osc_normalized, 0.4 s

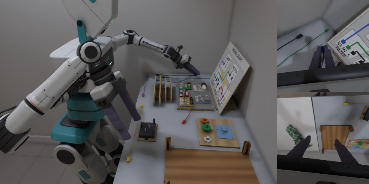R 344 -395 277, 43 -6 -90, 13 99 0, 89. L 595 524 71, 74 21 -64, 64 -53 56, 12. Base. Camera 489 -945 699, -18 86 -47, 98 18 -5

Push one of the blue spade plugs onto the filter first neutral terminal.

[0.000, 0.000, 0.000, 0.000, 0.000, 0.000, -0.39, -0.122, -0.077, 0.016, -0.308, -0.026, 0.323, 1.00, 0.000, 0.000, 0.000]
